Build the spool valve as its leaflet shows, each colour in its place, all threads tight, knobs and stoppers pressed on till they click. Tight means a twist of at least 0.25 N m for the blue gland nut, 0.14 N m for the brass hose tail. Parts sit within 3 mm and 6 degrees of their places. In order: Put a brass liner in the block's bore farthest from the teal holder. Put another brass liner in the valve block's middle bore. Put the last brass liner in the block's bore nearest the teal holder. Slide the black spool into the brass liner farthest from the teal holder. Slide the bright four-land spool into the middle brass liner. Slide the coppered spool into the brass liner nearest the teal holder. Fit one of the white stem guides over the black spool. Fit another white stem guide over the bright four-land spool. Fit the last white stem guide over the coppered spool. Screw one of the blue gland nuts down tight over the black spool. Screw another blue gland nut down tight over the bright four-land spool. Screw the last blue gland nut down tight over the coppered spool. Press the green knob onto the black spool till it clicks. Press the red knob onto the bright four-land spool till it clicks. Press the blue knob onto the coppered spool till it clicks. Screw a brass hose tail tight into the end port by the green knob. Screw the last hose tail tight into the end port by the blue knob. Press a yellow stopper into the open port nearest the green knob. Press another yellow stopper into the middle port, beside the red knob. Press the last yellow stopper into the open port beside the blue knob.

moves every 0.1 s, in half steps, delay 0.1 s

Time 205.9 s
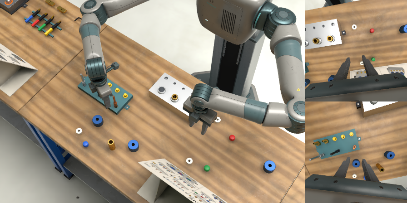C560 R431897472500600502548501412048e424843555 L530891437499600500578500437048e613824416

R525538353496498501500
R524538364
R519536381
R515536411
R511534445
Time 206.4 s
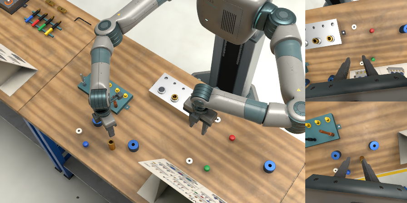C560 R436905442500600501549501413048e442842527 L530891437499600500578500437048e613824416

R504528476498500501500
R500520494
hold
hold
hold
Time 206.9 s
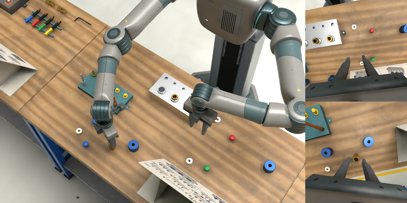C560 R437910434499600500549501413048e450843519 L530891437499600500578500437048e613824416

hold
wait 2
L499498504
R498498506 L497498505
hold
L497496505
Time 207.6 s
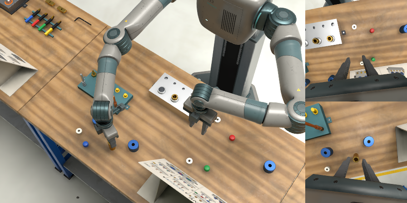C560 R437910434499600500549500413048e450843519 L530891437499600500578500437048e613824416

hold
hold
hold
R501508504
R501516504
R501524504
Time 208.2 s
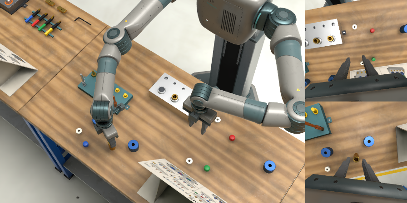C560 R437910435499600500549500413048e450843519 L530891437499600500578500437048e612824416

R501524504
R501518504
R501510504501500498460
R501504504501500498460
R501500504498500499460
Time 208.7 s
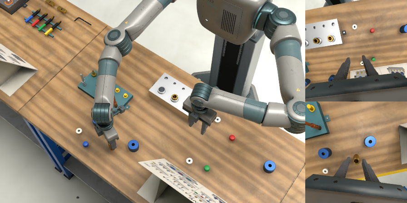C560 R437915435500600500549500413048e450846519 L530891437499600500578500437048e612824416

R501500504498500499473
hold
R501500502500500500500
hold
hold
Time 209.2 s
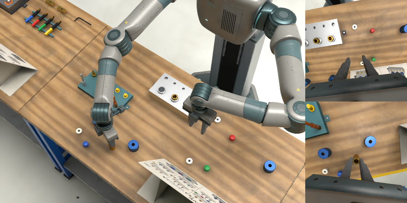C560 R437915435500600500549500413027e450846520 L530891437499600500578500437048e612824416

hold
R501500504
hold
hold
R504486509
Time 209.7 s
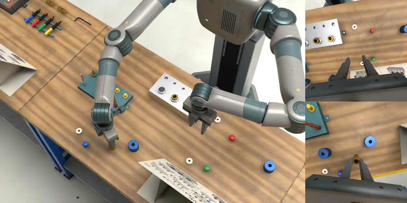C560 R437915435500600500549500413027e450846519 L530891437499600500578500437048e612824416

R512470516
R529452537500494500500
R552442561500488500500
R572438588501482498500e435502572
R584436603501476498500e440506571 L501498504
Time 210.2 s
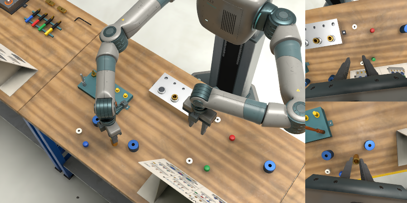C560 R441909439499600500551500414027e444845525 L530891437499600500578500437048e612824416

R592436612501472498500e447504567
R596438615502470499500e452482562
R600448620502470499500e455466558
R602458622503470497500
R605470625503468497500e469468546
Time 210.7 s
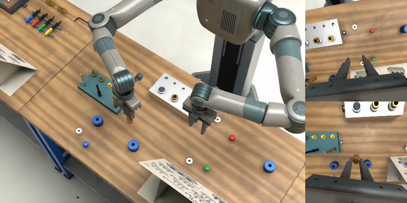C560 R460897461499600499567500426027e432843541 L530891437499600500578500437048e612824416

R607474628503468497500e476462537
R607480626502468499500
R605482625502470499500
R593490610502476499500
R577496591502484499500
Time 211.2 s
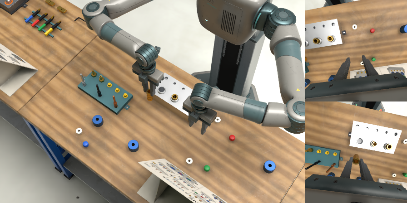C560 R482892487499600499582500442027e426837549 L530891437499600500578500437048e612825416

R552508561
R529516537502496499500
R514516516
hold
R503502503
